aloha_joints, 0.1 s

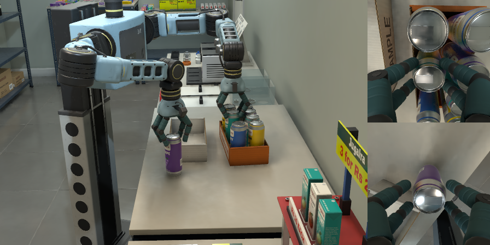R joints 106 69 -116 135 -94 78 18, 344 -223 125, 0 0 -100, -67 -74 0, 49, tips 19 -33 131, 19 32 131, -19 32 131, -19 -33 131. L joints 93 21 -100 91 -87 80 93, 471 35 130, 0 0 -100, 92 40 0, 28, tips 19 22 130, 19 -22 130, -19 -26 130, -19 26 131. Torso joints 681. Base. Camera 849 -1466 699, -33 87 -36, 94 34 -3
[1.626, 0.365, -1.751, 1.584, -1.521, 1.404, 1.626, 0.25, 0.019, 0.022, 0.130, 0.019, -0.022, 0.130, -0.019, -0.026, 0.130, -0.019, 0.026, 0.131, 1.851, 1.196, -2.026, 2.359, -1.638, 1.360, 0.311, 0.43, 0.019, -0.033, 0.131, 0.019, 0.032, 0.131, -0.019, 0.032, 0.131, -0.019, -0.033, 0.131, 0.681, 0.000, 0.000, 0.000]

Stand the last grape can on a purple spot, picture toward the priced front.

[1.626, 0.365, -1.752, 1.585, -1.522, 1.403, 1.626, 0.12, 0.019, 0.016, 0.129, 0.020, -0.011, 0.127, -0.018, -0.012, 0.126, -0.018, 0.011, 0.127, 1.852, 1.196, -2.026, 2.358, -1.638, 1.360, 0.310, 0.30, 0.019, -0.022, 0.131, 0.019, 0.021, 0.131, -0.019, 0.022, 0.131, -0.019, -0.023, 0.131, 0.681, 0.000, 0.000, 0.000]
